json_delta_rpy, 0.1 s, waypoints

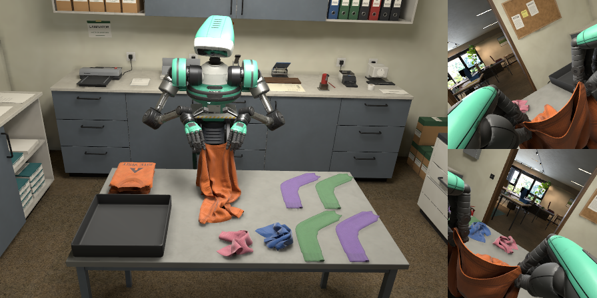R 582 -70 223, 37 31 -87, 89 15 43, 0, tips 13 43 125, 21 53 126, 2 49 126, -12 46 122, -28 49 109. L 578 57 224, 38 -32 -87, -88 16 -44, 0, tips 14 -41 125, 21 -53 126, 2 -49 126, -13 -47 121, -28 -49 109. Base. Camera 2212 -76 1012, -90 6 -44, 5 100 3

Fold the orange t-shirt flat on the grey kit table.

{"right": {"position": {"x": -31.6, "y": -0.1, "z": -23.3}, "rotation": {"roll": -0.1, "pitch": 0.9, "yaw": 0.0}, "grip": 0.01, "thumb": {"thumb_x": 6.0, "thumb_y": 32.5, "thumb_z": -16.1}, "index": {"index_x": -2.5, "index_y": -22.0, "index_z": -9.6}, "middle": {"middle_x": 2.8, "middle_y": -9.2, "middle_z": -5.7}, "ring": {"ring_x": 0.0, "ring_y": 0.9, "ring_z": 0.0}, "little": {"little_x": 0.1, "little_y": 0.9, "little_z": 0.0}}, "left": {"position": {"x": -31.8, "y": -0.4, "z": -24.0}, "rotation": {"roll": 0.2, "pitch": 1.0, "yaw": 0.0}, "thumb": {"thumb_x": 4.5, "thumb_y": -34.3, "thumb_z": -16.8}, "index": {"index_x": -2.4, "index_y": 21.9, "index_z": -9.1}, "middle": {"middle_x": 2.4, "middle_y": 9.1, "middle_z": -4.9}, "ring": {"ring_x": 0.0, "ring_y": -0.7, "ring_z": 0.5}, "little": {"little_x": -0.4, "little_y": -0.2, "little_z": 0.0}}, "base": {"forward": 0.5, "left": 0.5, "turn_left": 0.0}}
